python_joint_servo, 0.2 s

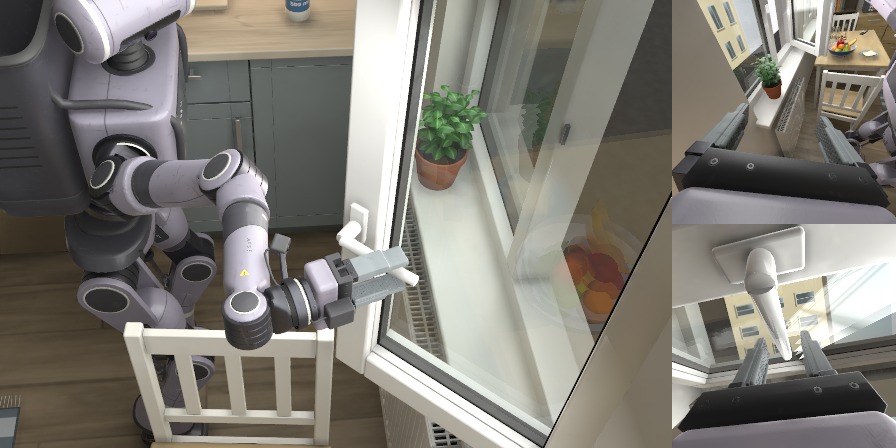R joints 127 26 83 59 149 108 -172, 468 -622 1368, 95 30 0, 0 -1 100, 46. L joints 64 64 -11 84 124 -95 126, 435 357 1263, 34 -86 -37, -92 -24 -30, 94. Torso joints 381. Camera 298 -1280 2257, 9 64 -76, 99 -10 3
right.servo_j([2.220, 0.461, 1.447, 1.034, 2.597, 1.877, -2.995])
right.gripper.move(0.046)
left.servo_j([1.117, 1.110, -0.183, 1.472, 2.166, -1.661, 2.196])
left.gripper.move(0.094)
torso.move(0.381)

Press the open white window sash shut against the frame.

right.servo_j([2.232, 0.448, 1.482, 1.024, 2.563, 1.842, -3.007])
left.servo_j([1.121, 1.109, -0.185, 1.471, 2.165, -1.662, 2.197])
